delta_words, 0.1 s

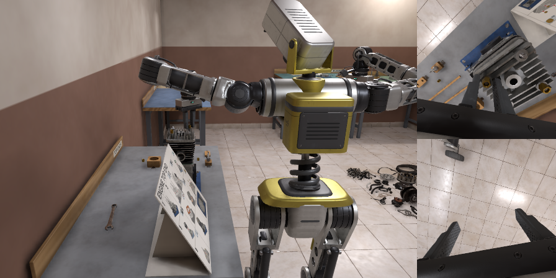R 652 290 1390, 0 100 1, -52 -1 86, 100. L -84 384 1347, 0 100 0, -76 0 -65, 24. Base. Camera 1431, 0 32 95, 100 0 0

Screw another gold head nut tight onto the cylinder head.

L right 3 up 8 near 1 cw 1 B500500500
